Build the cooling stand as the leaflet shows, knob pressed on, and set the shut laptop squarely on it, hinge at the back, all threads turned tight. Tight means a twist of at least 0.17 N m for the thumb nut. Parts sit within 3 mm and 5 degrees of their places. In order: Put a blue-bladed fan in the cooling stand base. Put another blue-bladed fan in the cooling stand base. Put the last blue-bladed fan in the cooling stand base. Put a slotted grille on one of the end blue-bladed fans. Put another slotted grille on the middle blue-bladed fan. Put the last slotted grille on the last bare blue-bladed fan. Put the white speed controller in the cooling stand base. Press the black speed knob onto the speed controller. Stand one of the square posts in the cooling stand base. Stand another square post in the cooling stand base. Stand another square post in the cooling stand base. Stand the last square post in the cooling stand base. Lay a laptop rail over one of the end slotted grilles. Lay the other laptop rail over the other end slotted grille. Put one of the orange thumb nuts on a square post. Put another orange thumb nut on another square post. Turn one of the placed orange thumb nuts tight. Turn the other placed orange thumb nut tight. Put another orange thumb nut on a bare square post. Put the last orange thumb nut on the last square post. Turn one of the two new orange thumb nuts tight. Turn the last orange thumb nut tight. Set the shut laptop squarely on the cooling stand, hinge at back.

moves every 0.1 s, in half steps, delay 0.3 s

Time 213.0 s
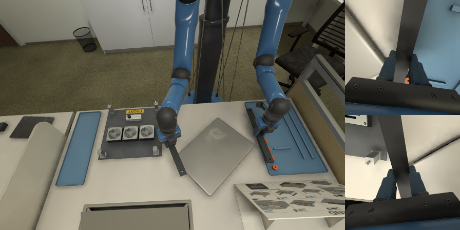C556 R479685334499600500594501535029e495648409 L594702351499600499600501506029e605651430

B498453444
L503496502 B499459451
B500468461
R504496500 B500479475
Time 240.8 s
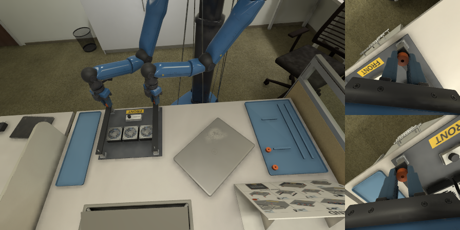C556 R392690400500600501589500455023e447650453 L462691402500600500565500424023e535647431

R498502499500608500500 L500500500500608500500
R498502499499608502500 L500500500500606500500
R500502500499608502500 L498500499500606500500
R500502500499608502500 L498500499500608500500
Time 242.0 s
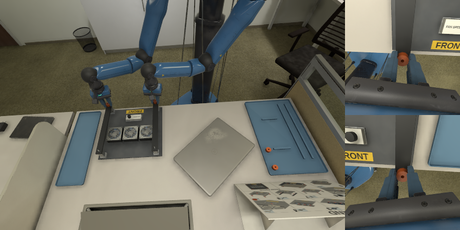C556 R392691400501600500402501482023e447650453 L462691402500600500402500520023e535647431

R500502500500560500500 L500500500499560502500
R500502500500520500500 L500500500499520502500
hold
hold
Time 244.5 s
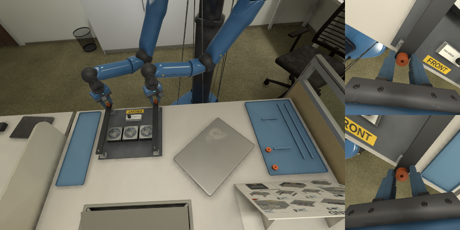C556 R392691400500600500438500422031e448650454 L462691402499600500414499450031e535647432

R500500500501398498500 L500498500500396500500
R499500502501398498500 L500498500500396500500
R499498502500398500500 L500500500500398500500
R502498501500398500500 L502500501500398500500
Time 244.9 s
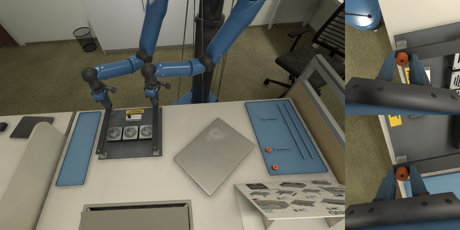C556 R392691399500600500512500401031e448650454 L462691402500600499476499403031e535647432

R502498501500398500500 L501498503500396500500
R500500500500398500500 L500498500502396501500
R500500500500398500500 L500500500502396501500
R500498500500398500500 L500500500500396500500
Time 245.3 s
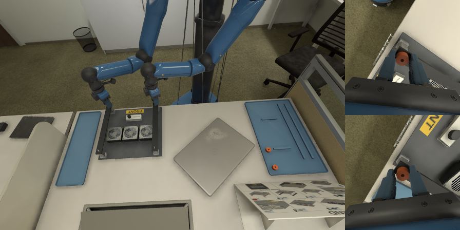C556 R392691400500600500579500438031e448650454 L462691402500600499552499415031e535647432

R500498500500398500500 L500500500500396500500
R500500500500398500500 L500498500500398500500
R500500500500398500500 L502498501500398500500
R500498500500398500500 L502500501500396500500
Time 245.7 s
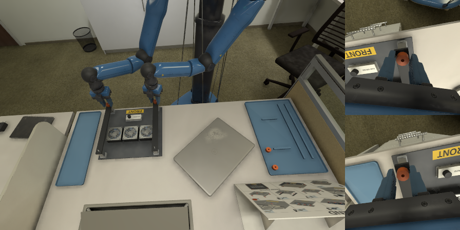C556 R392690400500600500599500512031e448650454 L462690402500600500598500479031e535647432

R500498500500398500500 L500500500500396500500
R500498500500398500500 L500498500500396500500
R500500500500398500500 L500498500500396500500
R502500501500406500500 L500500500500404500500
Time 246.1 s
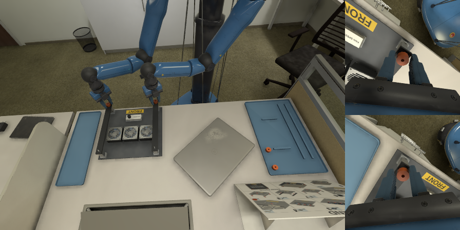C556 R392690400500600500561500579031e448650454 L462690402500600500584500555031e535647431

R502498501500442500500 L500500500500442500500
hold
L500500500500498500500
R500500500500500500500
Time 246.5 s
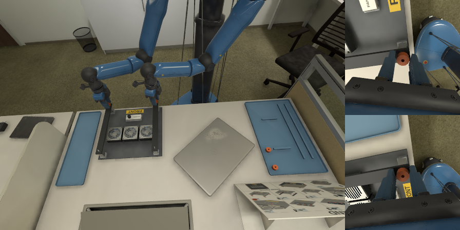C556 R392690400500600500490500599031e448650454 L462690402500600500521499598031e534646431

hold
R500500500500500500469 L502498501500500500469
hold
hold
hold
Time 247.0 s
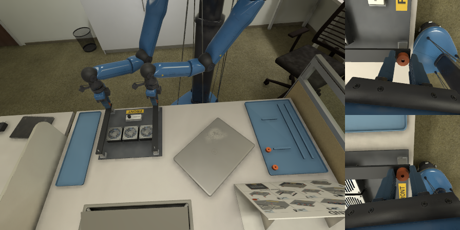C556 R392690400500600500481500598031e448650454 L462690402500600501513499599031e534646431

hold
hold
R500498500500508500500 L500500500500508500500
R500498500500544500500 L500500500500544500500
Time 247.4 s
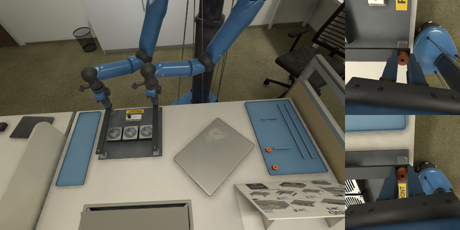C556 R392690400500600500481500598022e448650454 L462690402500600501513499599022e535646431

R500500500500582500500 L500500500500584500500
R500500500500598500500 L500500500499600502500
R500500500500602500500 L500500500500602500500
R500500500500602500500 L500500500500604500500
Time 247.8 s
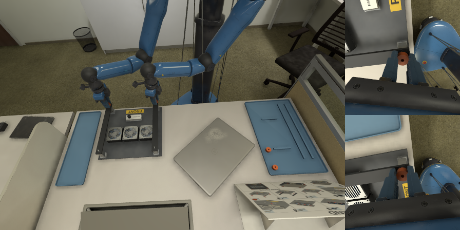C556 R392690400500600500504500600022e448650454 L462690402501600500536499593022e534646431

R500500500500602500500 L500500500500604500500
R501500498500602500500 L500500500500604500500
R501500498499602502500 L500500500500604500500
R500500500499602502500 L500500500500602500500
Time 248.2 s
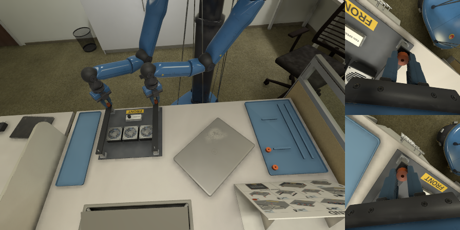C556 R392690400500600500573500568022e448650454 L462690402500600500592500540022e535647431

R498500499500602500500 L500500500500602500500
R498500499500602500500 L500500500500604500500
R498500499499602502500 L500500500500604500500
R500500500499602502500 L500500500500604500500
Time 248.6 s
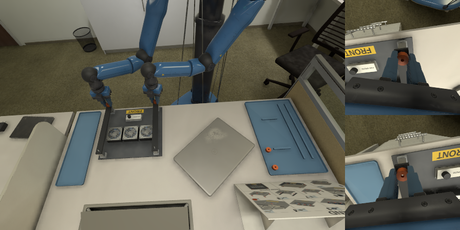C556 R392690400500600500600500496022e448650454 L462690402500600500593500462022e535647432

R500500500500602500500 L500500500498604499500
R500500500500602500500 L500500500498602499500
R500500500500602500500 L500500500500602500500
R500500500499602502500 L500500500500604500500
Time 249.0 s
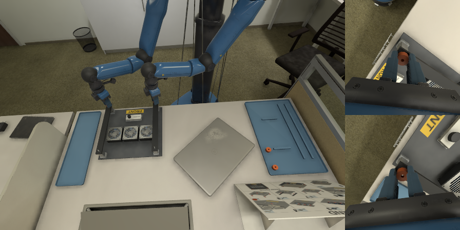C556 R392690400500600500567500426022e448650454 L462690402500600500537500407022e535647432

R500500500499602502500 L500500500498604499500
R498500499500604500500 L500500500498604499500
R498500499500602500500 L500500500500602500500
R500500500500602500500 L499500497500602500500
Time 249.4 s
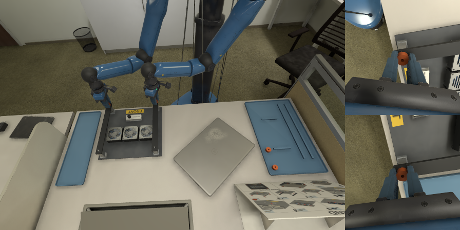C556 R392691400500600500495500400022e448650454 L462690403500600500460500408022e535647432

R500500500499602502500 L498500499500604500500
R500500500499602502500 L500500500499604502500
R498500499500602500500 L500500500499604502500
R498500499500602500500 L500500500499604502500
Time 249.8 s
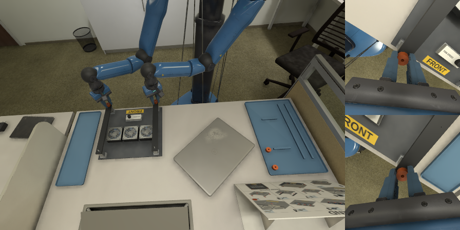C556 R392691400501600500426500433022e447650453 L462690403500600501407500464022e535647431

R500500500500602500500 L498500499500602500500
R500500500499602502500 L498500499500602500500
R500500500501596503500 L500500500499596502500
R500500500500558500500 L500500500499560502500
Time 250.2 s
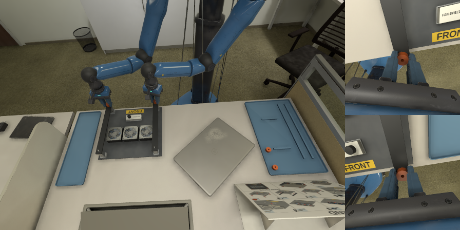C556 R392691400501600500400501505022e447650453 L462690403500600500409500542022e535647431

R500500500500520500500
L498500499500504500500
hold
hold
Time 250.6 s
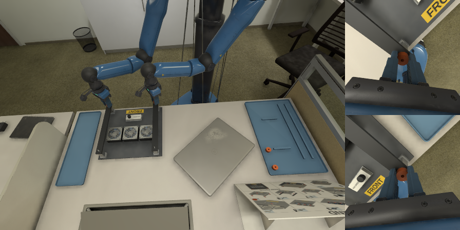C556 R392691400500600500418500557022e448650454 L462690403500600500446500584022e535647432

R500498500500500500510 L500500500499498502510
R500498500500500500509 L500500500499500502509
hold
hold
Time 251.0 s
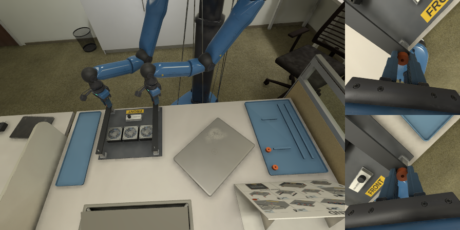C556 R392691400500600500418500558022e448650454 L462690402501600500446500584022e534646431

R500500500
hold
R500500500500492500500 L500500500500492500500
R500500500500456500500 L500500500500456500500
R500498500500418500500 L500498500500418500500
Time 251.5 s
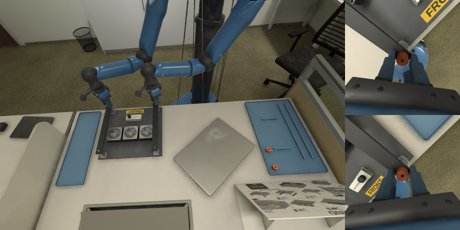C556 R392691400500600500418500558031e448650454 L462690402500600500446500584031e535647432

R500498500500400500500 L500498500500400500500
R500500500500398500500 L500500500500398500500
R502500501500398500500 L500500500500398500500
R502500501500398500500 L500500500500398500500
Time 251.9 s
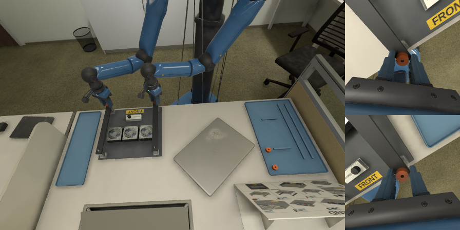C556 R392691400500600500404500528031e448650454 L462690402500600500422500562031e535647431

R500500500500398500500 L502500501500398500500
R500498500500398500500 L502500501500398500500
R500498500500398500500 L500498500500398500500
R500500500500398500500 L500498500500398500500
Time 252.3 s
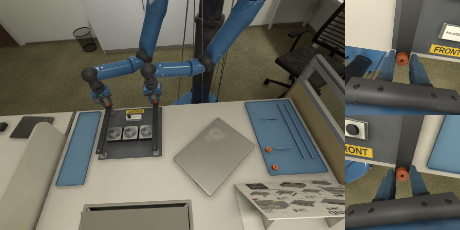C556 R392691400500600500413500452031e448650454 L462691402500600500401500488031e535647431

R500500500501398498500 L500500500500398500500
R500500500501398498500 L500500500500398500500
R500498500500398500500 L500500500500398500500
R501498503500398500500 L500498500500398500500
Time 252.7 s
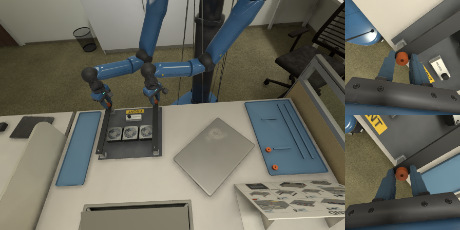C556 R392691399500600500473500404031e448650454 L462690402500600500438500421031e535647432

R502500501500398500500 L502498501500398500500
R500500500500398500500 L502500501500398500500
R500500500500398500500 L500500500500398500500
R500498500500398500500 L500500500500398500500
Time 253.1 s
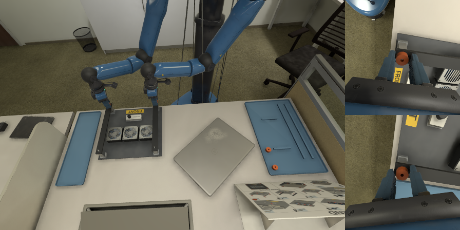C556 R392690400500600500549500413031e448650454 L462691402500600500512500401031e535647432

R500500500500398500500 L500500500500398500500
R500500500500398500500 L500500500500398500500
R500498500500398500500 L500498500500398500500
R500498500500398500500 L502498501500398500500
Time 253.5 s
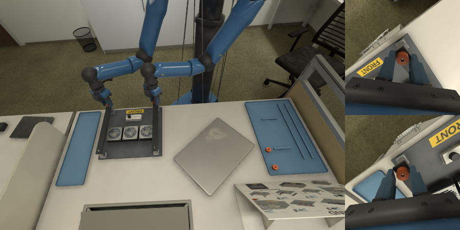C556 R392691400500600500596500473031e448650454 L462690402500600500579500439031e535647432

R500500500500398500500 L502500501500398500500
R502500501500398500500 L500500500500398500500
R502498501500398500500 L500500500499398502500
R500500500500398500500 L500500500499398502500
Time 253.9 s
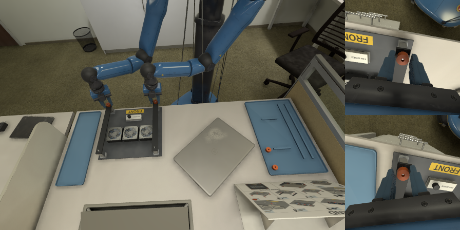C556 R392690399500600500587500549031e448650454 L462690402501600500599499513031e534646431

R500500500500398500500 L499500502500398500500
R500498500500406500500 L499498502500406500500
R500498500500442500500 L500498500500442500500
hold
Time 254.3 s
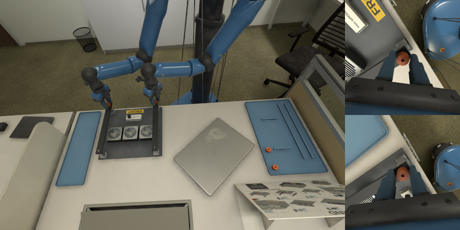C556 R392691400500600500526500596031e448650454 L462691402500600500561500579031e535647431

hold
R500500500500500500500 L502500501500500500500
hold
R500500500500500500469 L500500500500500500469
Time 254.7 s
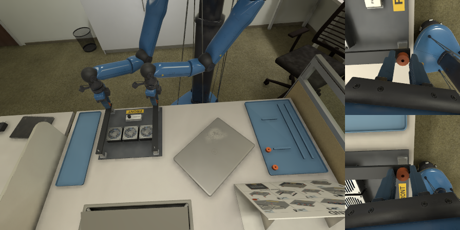C556 R392690400500600500481500598031e448650454 L462690402500600500520500598031e535646431

hold
hold
hold
hold
hold
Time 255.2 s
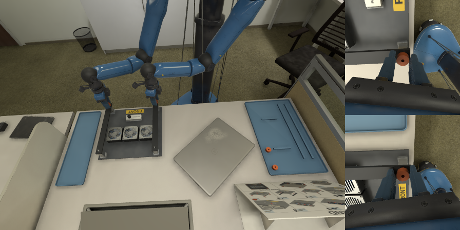C556 R392691399500600500481500598031e448650453 L462691402500600500519500598024e535647431

R502498501500508500500 L500500500500508500500
R502498501500544500500 L500500500500544500500
R500500500500582500500 L502500501500582500500
R500500500500598500500 L502500501500598500500
